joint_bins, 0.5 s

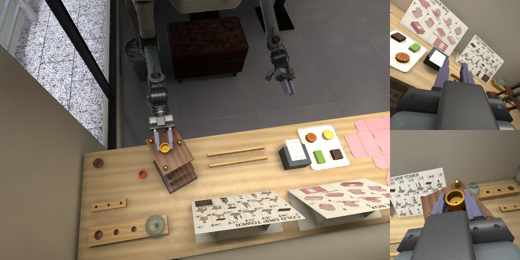R joints -8 5 -3 112 3 -31 4, 579 -249 353, 95 0 -30, 0 -100 0, 39. L joints -47 14 11 110 1 18 45, 341 383 251, 99 2 -13, 7 -89 45, 26. Torso joints 617. Base. Camera 901 -183 1164, -42 7 -90, 15 99 0

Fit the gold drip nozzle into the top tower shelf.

127 128 127 121 129 137 128 148 128 128 128 128 128 128 128 70 128 128 128 128
